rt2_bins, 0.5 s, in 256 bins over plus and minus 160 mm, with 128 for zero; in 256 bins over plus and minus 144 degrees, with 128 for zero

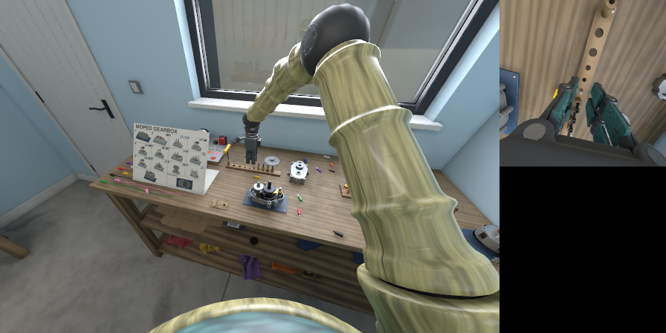R 872 -114 80, 0 0 -100, 93 -38 0, 24. Base. Camera 137 -11 617, 78 -10 -62, -13 -99 0

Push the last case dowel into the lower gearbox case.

0 130 128 115 128 128 128 200 128 128 128
